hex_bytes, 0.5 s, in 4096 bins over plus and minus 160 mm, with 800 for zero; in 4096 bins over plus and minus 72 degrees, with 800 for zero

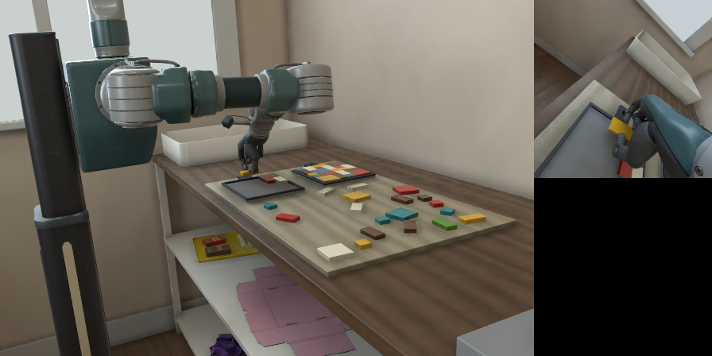R -75 352 1420, -1 100 0, -42 -1 91, 11, tips 17 29 107, 18 64 108, 6 45 63, -10 42 56, -22 42 51. Base. Camera 400, -2 25 97, 100 7 0

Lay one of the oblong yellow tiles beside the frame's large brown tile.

80081A817800800800FFF800800800800800800800800800800800800800800800800800800
